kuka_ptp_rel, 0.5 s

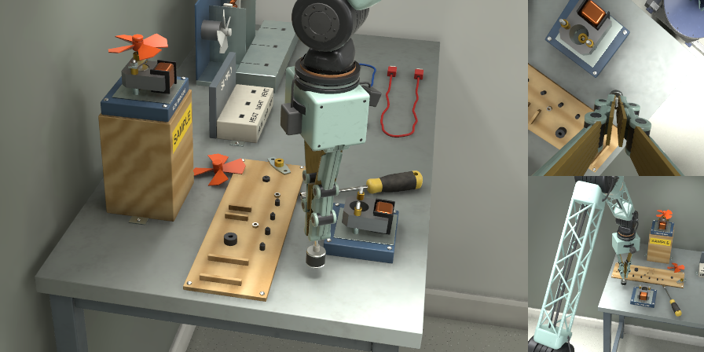R joints 12 34 109 0 37 139, 731 -147 98, 0 0 -100, -49 87 0, 4. Torso joints 145. Camera 623 938 841, 15 -84 -52, -98 -19 2

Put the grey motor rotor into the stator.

PTP_REL {A1 4.01, A2 -1.87, A3 -6.61, A4 -2.59, A5 14.54, A6 -2.80}
GRIP(0.0)
